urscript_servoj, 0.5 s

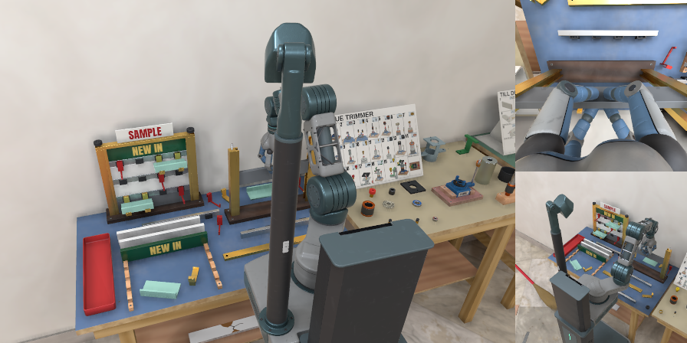R joints 31 -36 24 98 0 58 -42, 601 -47 205, 0 0 -100, 67 74 0, 18, tips 0 -19 155, 19 0 156, 0 18 156, -19 0 156. Torso joints 592. Base. Camera -700 415 1096, 80 -24 -55, -28 -96 2
servoj([0.5356, -0.6313, 0.4173, 1.7172, 0.0018, 1.0088, -0.7365])
rq_move(226)
set_thumb([0.000, -0.019, 0.155])
set_index([0.019, 0.000, 0.156])
set_middle([0.000, 0.018, 0.156])
set_ring([-0.019, 0.000, 0.156])
set_torso([0.592])
set_base([0.000, 0.000, 0.0000])

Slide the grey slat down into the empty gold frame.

servoj([0.5321, -0.6280, 0.6486, 1.7900, 0.0014, 0.7028, -0.7353])
rq_move(250)
set_thumb([0.000, 0.002, 0.144])
set_index([-0.014, -0.003, 0.132])
set_middle([-0.001, -0.015, 0.131])
set_ring([0.016, -0.003, 0.130])
set_base([0.000, 0.000, -0.0002])
